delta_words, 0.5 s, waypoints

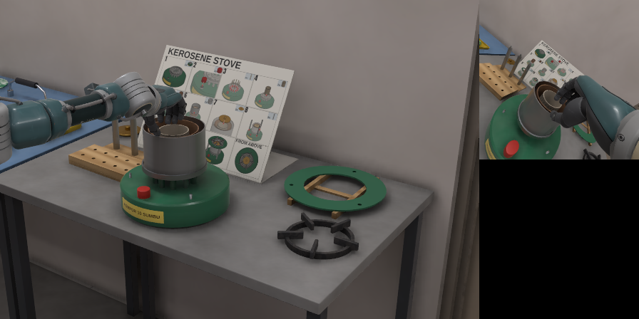R -170 609 1570, 9 90 44, 29 -44 85, 23, tips 15 27 125, 22 65 125, 4 65 125, -12 66 122, -28 68 109. Base. Camera 840, 0 40 91, 100 -1 0

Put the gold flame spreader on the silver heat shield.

R up 9 open 3t500496501i499507502m500496497r500497499l500499499
